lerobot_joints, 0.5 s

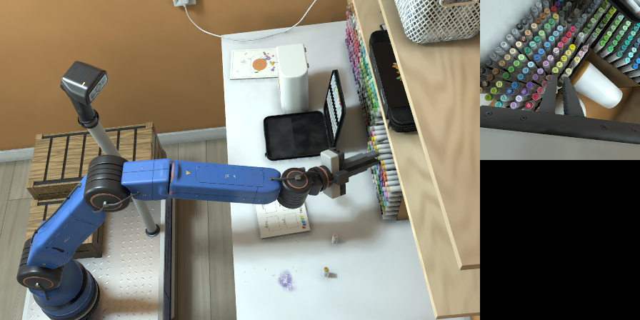R joints -87 34 70 -91 -27 149, 202 1012 164, -42 88 -23, -47 0 88, 13. Camera 1151 712 1544, -58 -5 -81, 6 99 -10
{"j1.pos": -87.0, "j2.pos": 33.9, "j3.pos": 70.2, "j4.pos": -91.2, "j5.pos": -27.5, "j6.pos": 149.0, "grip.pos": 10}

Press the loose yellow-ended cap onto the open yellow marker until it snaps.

{"j1.pos": -87.0, "j2.pos": 35.1, "j3.pos": 68.3, "j4.pos": -92.4, "j5.pos": -27.4, "j6.pos": 150.4, "grip.pos": 5}
